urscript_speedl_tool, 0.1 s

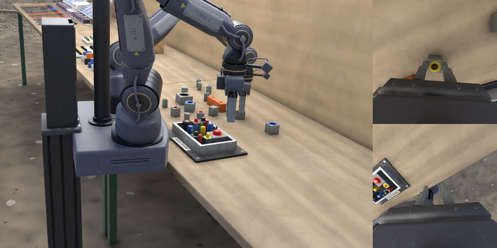R 145 451 1280, 0 100 0, -3 0 -100, 33. L 259 638 1905, -1 100 0, -7 0 -100, 38. Base. Camera 1534, 2 35 94, 100 -5 0

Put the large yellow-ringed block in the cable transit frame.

speedl(in_tool([0.000, 0.000, 0.000, 0.00, 0.00, 0.00]), a=5) # right
rq_move(178) # right
speedl(in_tool([0.000, 0.000, -0.039, 0.01, 0.04, 0.00]), a=5) # left
rq_move(189) # left
set_base([0.000, 0.000, 0.00])
